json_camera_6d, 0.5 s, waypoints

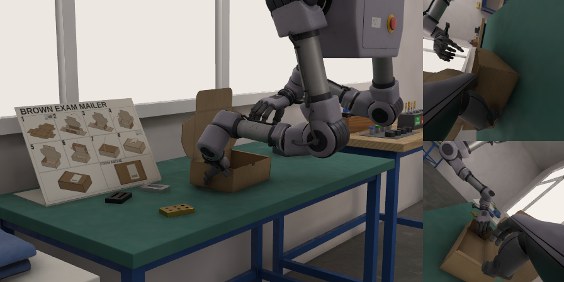R 180 -40 1863, -40 91 -6, -57 -30 -76, 42, tips 15 19 125, 23 75 126, 5 76 126, -13 75 122, -34 76 109. L -12 124 1692, -46 68 57, -61 22 -76, 3, tips 16 -42 121, 22 -60 125, 5 -61 125, -12 -61 122, -31 -63 109. Base. Camera 1221, 0 -99 -16
{"right": {"position": [0.180, -0.040, 1.863], "rotation": [0.716, 0.276, -0.642, -0.571, -0.299, -0.765], "gripper": 0.042, "thumb": [0.015, 0.019, 0.125], "index": [0.023, 0.075, 0.126], "middle": [0.005, 0.076, 0.126], "ring": [-0.013, 0.075, 0.122], "little": [-0.034, 0.076, 0.109]}, "left": {"position": [-0.012, 0.124, 1.692], "rotation": [0.645, 0.696, -0.315, -0.610, 0.220, -0.761], "gripper": 0.003, "thumb": [0.016, -0.042, 0.121], "index": [0.022, -0.060, 0.125], "middle": [0.005, -0.061, 0.125], "ring": [-0.012, -0.061, 0.122], "little": [-0.031, -0.063, 0.109]}, "base": [0.000, 0.000, 0.000]}

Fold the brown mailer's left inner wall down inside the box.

{"right": {"position": [0.181, -0.040, 1.863], "rotation": [0.713, 0.275, -0.645, -0.574, -0.301, -0.762], "gripper": 0.042, "thumb": [0.015, 0.018, 0.125], "index": [0.023, 0.075, 0.126], "middle": [0.005, 0.076, 0.126], "ring": [-0.013, 0.076, 0.122], "little": [-0.034, 0.076, 0.109]}, "left": {"position": [-0.010, 0.127, 1.697], "rotation": [0.661, 0.674, -0.330, -0.608, 0.223, -0.762], "gripper": 0.006, "thumb": [0.016, -0.041, 0.121], "index": [0.022, -0.061, 0.125], "middle": [0.005, -0.062, 0.125], "ring": [-0.012, -0.062, 0.122], "little": [-0.031, -0.065, 0.109]}, "base": [-0.001, 0.000, 0.000]}
